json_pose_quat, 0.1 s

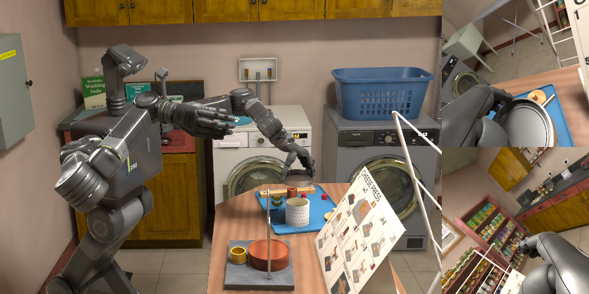R 476 -160 522, 80 57 -16, 59 -81 4, 96, tips 15 -12 123, 21 106 124, 4 106 125, -13 107 122, -28 104 102. L 537 279 198, 5 -5 -100, -62 -78 1, 96, tips 15 18 120, 21 -106 124, 4 -106 125, -12 -101 121, -28 -100 104. Base. Camera 1035 -1310 874, -42 85 -32, 90 44 -3
{"right": {"position": [0.476, -0.160, 0.522], "rotation": [0.187, -0.720, -0.246, -0.621], "gripper": 0.096, "thumb": [0.015, -0.012, 0.123], "index": [0.021, 0.106, 0.124], "middle": [0.004, 0.106, 0.125], "ring": [-0.013, 0.107, 0.122], "little": [-0.028, 0.104, 0.102]}, "left": {"position": [0.537, 0.279, 0.198], "rotation": [0.015, 0.944, -0.328, 0.030], "gripper": 0.096, "thumb": [0.015, 0.018, 0.120], "index": [0.021, -0.106, 0.124], "middle": [0.004, -0.106, 0.125], "ring": [-0.012, -0.101, 0.121], "little": [-0.028, -0.100, 0.104]}, "base": [0.000, 0.000, 0.000]}

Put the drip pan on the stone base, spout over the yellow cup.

{"right": {"position": [0.476, -0.160, 0.524], "rotation": [0.186, -0.719, -0.246, -0.623]}, "left": {"position": [0.538, 0.246, 0.216], "rotation": [0.018, 0.910, -0.413, 0.028], "gripper": 0.094, "thumb": [0.013, 0.000, 0.124], "index": [0.019, -0.091, 0.128], "middle": [0.004, -0.097, 0.127], "ring": [-0.010, -0.095, 0.122], "little": [-0.028, -0.101, 0.104]}}
